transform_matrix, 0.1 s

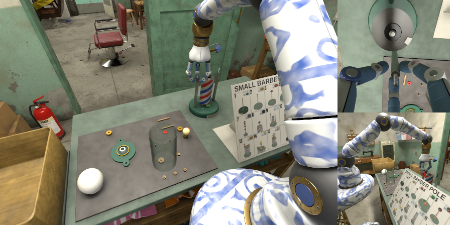R 577 -244 200, -1 0 -100, -75 66 1, 20, tips 0 -18 147, 16 9 147, -15 9 146. Base. Camera 113 249 589, 61 -44 -66, -59 -80 -1
matrix: -0.661 -0.750 -0.010 0.577 -0.750 0.661 0.001 -0.244 0.006 0.008 -1.000 0.200; gripper: 0.020; thumb: 0.000 -0.018 0.147; index: 0.016 0.009 0.147; middle: -0.015 0.009 0.146
base: 0.000 0.000 0.000

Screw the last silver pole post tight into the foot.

matrix: -0.738 -0.675 -0.010 0.576 -0.675 0.738 0.002 -0.243 0.006 0.008 -1.000 0.200; gripper: 0.010; thumb: 0.000 -0.013 0.147; index: 0.011 0.006 0.147; middle: -0.012 0.007 0.147
